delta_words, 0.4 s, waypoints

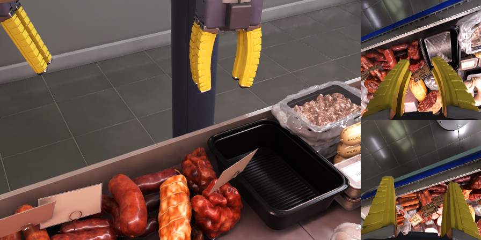R -301 359 627, 0 100 0, 100 0 0, 110. L 69 372 608, -3 100 -8, 96 5 27, 51. Camera 587, 0 60 80, 100 0 0

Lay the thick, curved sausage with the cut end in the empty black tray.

R left 3 tipaway 0 L left 141 down 55 near 64 tipnear 4 ccw 13 tipleft 2 close 1
